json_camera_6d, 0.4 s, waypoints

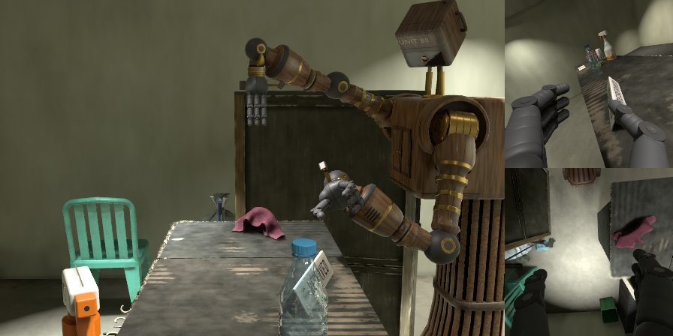R 15 -164 1654, 1 99 16, 1 16 -99, 126, tips 0 -75 145, 23 74 147, 0 74 147, -23 74 147. L 203 98 1184, -18 23 -96, -85 46 27, 60, tips 0 40 145, 23 -37 147, 0 -38 147, -23 -38 147. Camera 1413, -1 -99 -16
{"right": {"position": [0.015, -0.164, 1.654], "rotation": [1.000, -0.007, 0.009, 0.010, 0.163, -0.987], "gripper": 0.126, "thumb": [0.000, -0.075, 0.145], "index": [0.023, 0.074, 0.147], "middle": [0.000, 0.074, 0.147], "ring": [-0.023, 0.074, 0.147]}, "left": {"position": [0.203, 0.098, 1.184], "rotation": [-0.503, -0.858, -0.107, -0.845, 0.462, 0.269], "gripper": 0.060, "thumb": [0.000, 0.040, 0.145], "index": [0.023, -0.037, 0.147], "middle": [0.000, -0.038, 0.147], "ring": [-0.023, -0.038, 0.147]}}

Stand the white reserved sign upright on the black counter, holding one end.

{"right": {"position": [0.015, -0.165, 1.653], "rotation": [1.000, -0.007, 0.009, 0.010, 0.162, -0.987], "gripper": 0.126, "thumb": [0.000, -0.075, 0.145], "index": [0.023, 0.074, 0.147], "middle": [0.000, 0.074, 0.147], "ring": [-0.023, 0.074, 0.147]}, "left": {"position": [0.204, 0.092, 1.183], "rotation": [-0.503, -0.858, -0.106, -0.845, 0.462, 0.268], "gripper": 0.060, "thumb": [0.000, 0.040, 0.145], "index": [0.023, -0.038, 0.147], "middle": [0.000, -0.038, 0.147], "ring": [-0.023, -0.038, 0.147]}}
